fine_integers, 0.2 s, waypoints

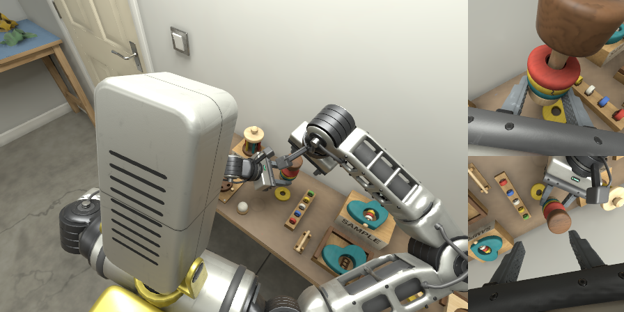R 409 -165 267, 41 5 -91, 37 90 21, 67. L 474 -124 96, 55 -69 -47, -83 -52 -21, 48. Base. Camera -24 -142 736, 60 24 -77, 41 -91 3
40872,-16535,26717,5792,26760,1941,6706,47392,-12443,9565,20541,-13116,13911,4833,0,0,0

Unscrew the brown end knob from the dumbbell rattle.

41678,-15699,26847,7960,26909,1910,6306,47384,-12449,9574,20647,-12981,13800,2983,-44,0,0
